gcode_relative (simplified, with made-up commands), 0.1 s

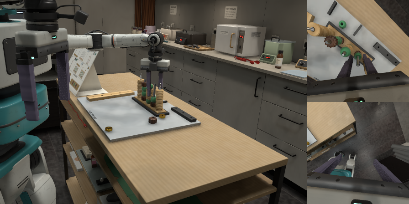R 318 -194 274, 0 0 -100, 0 -100 0, 128. L 437 517 95, 0 0 -100, 100 -8 0, 41. Base. Camera 655 -749 493, -16 93 -32, 98 18 3

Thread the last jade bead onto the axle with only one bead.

T2 G91 G1 X-0.8 Y1.9 Z19.6 A0.0 B-0.1 C0.5 S44.0
